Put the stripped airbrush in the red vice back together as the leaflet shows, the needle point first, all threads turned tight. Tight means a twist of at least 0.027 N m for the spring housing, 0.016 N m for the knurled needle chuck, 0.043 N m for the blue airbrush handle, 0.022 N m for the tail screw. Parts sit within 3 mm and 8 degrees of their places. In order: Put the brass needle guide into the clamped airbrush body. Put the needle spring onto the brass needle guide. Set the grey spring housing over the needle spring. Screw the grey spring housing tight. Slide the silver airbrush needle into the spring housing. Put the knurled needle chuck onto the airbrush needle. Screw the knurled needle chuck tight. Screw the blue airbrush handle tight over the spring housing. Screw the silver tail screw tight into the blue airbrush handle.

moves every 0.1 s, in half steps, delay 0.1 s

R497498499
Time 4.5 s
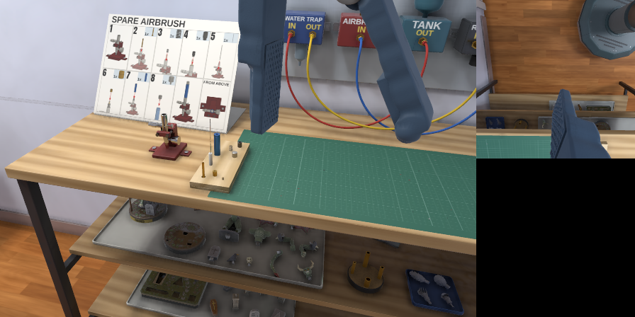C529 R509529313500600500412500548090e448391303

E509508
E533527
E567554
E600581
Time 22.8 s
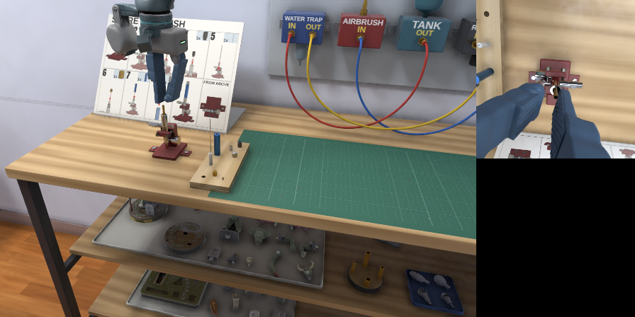C529 R461566434497600502409496542014e437429375

R596520493508494523500
R602532494509494525500
R602532493510492522500
R598532491510492520500
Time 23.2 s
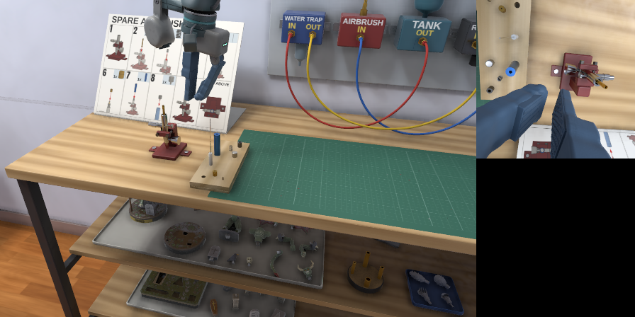C529 R481570434481598507409480537011e454443371

R586540494509494518500
R564558495506496515500
R537568497503498509500
R516564498
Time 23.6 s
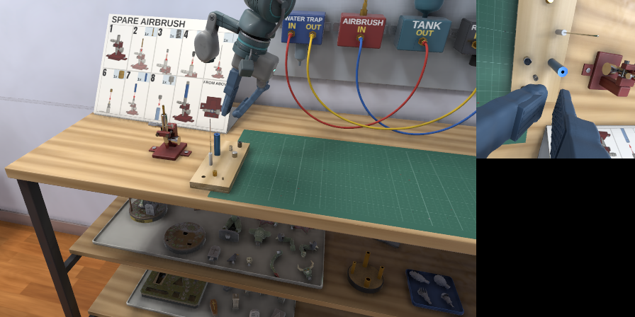C529 R498580433468594510411466531011e466466368

R504548499
R499534498
R499518498
R497506499
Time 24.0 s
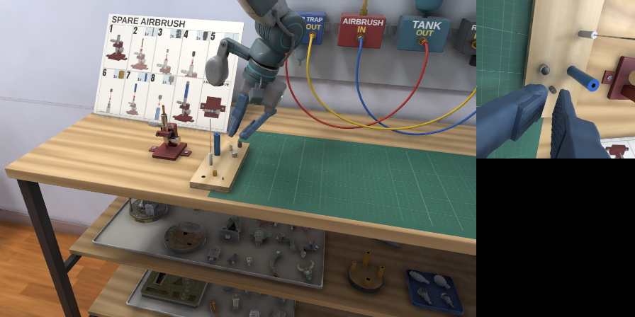C529 R499590433467594511412465531011e467475368

hold
hold
hold
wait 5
R496498499
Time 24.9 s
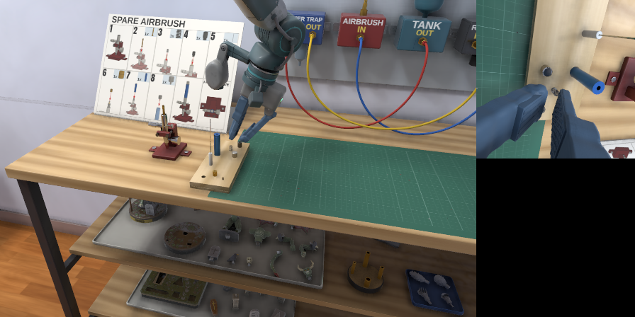C529 R499591433468594511411466531011e467474368

hold
R496496499
hold
hold
R488508502
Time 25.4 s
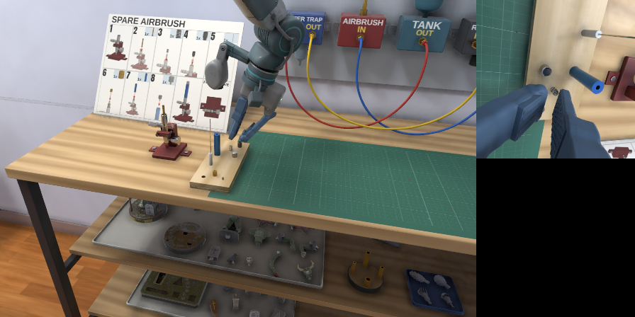C529 R499591433468594511411466531011e467474369

R481520505
R477526506
R482522504
R486518503
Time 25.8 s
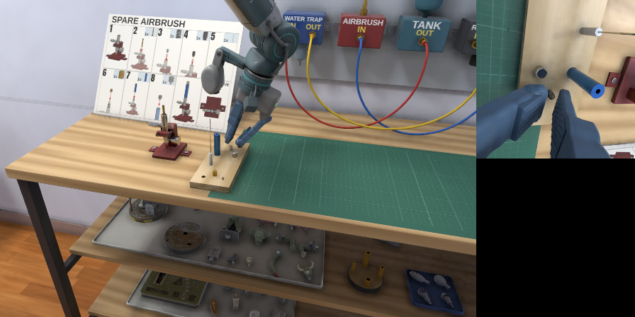C529 R496595434468594511411466531011e465478370

R490516502
R490512502
R488510502
R482504504
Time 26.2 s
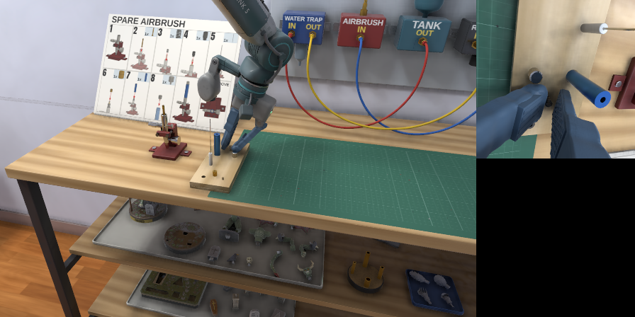C529 R494599435468594511411466531011e465480371

R478500504
R474496505
R475496507
R476496509
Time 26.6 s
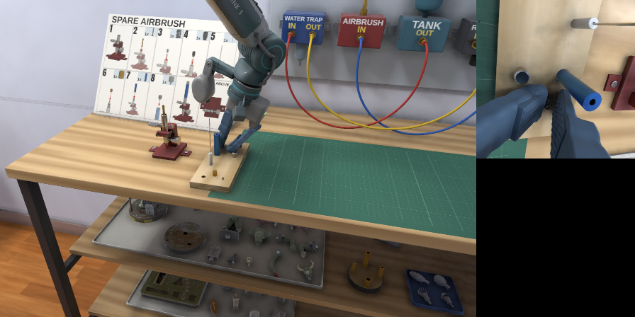C529 R490599436468594511411466531011e463478372

R475498507
R475498507
R474498505
R484498504498500494500
